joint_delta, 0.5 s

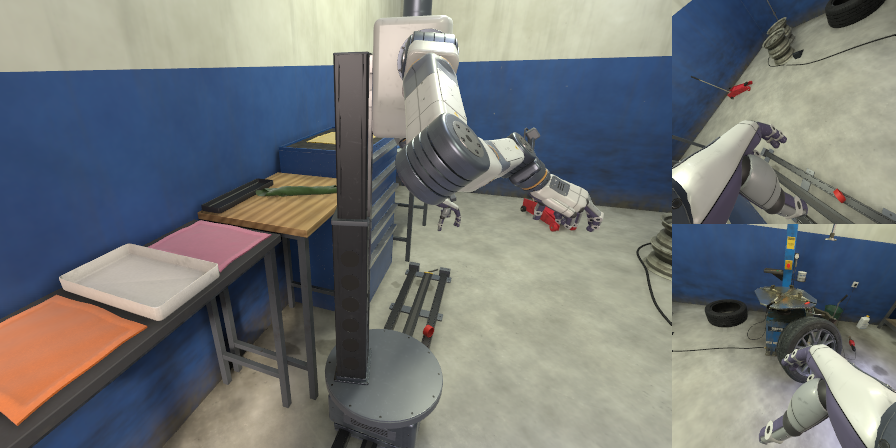R joints -6 70 -35 142 -1 -60 114, 394 -230 1012, 28 43 -86, 88 -47 5, 91, tips 15 -6 124, 24 99 126, 6 100 125, -10 40 66, -21 39 60. L joints -21 53 -42 92 -25 -46 118, 255 413 697, 0 -3 -100, -79 -61 2, 84, tips 15 3 124, 23 -96 126, 7 -96 126, -10 -40 66, -21 -39 59. Torso joints 848. Base. Camera 8 -1033 1343, -15 90 -41, 99 16 -3

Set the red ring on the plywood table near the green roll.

R500500500500500500500499t500500500i500499500m500500500r500500500l500500500 L488449529372451545573499t500500500i500501500m500500500r500500499l500500500 B500500500
